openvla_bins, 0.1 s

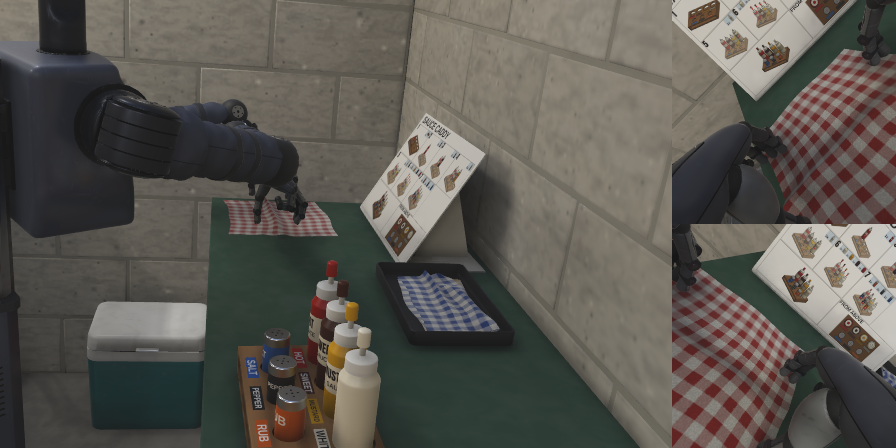R -136 -15 1745, -7 94 33, 96 -3 27, 77, tips 15 0 124, 23 92 126, 6 91 125, -10 41 66, -21 39 60. L -169 -83 1932, -7 94 33, -100 -7 -2, 78, tips 15 0 124, 21 -91 125, 4 -94 125, -12 -92 122, -27 -90 109. Base. Camera 605, 9 -94 -33

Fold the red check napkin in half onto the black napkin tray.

129 128 128 127 128 127 183 128 130 128 128 126 128 128 127 128 128 128 128 128 128 128 129 128 128 128 128 127 182 128 127 128 128 129 128 128 129 128 128 129 128 128 129 128 128 128 128
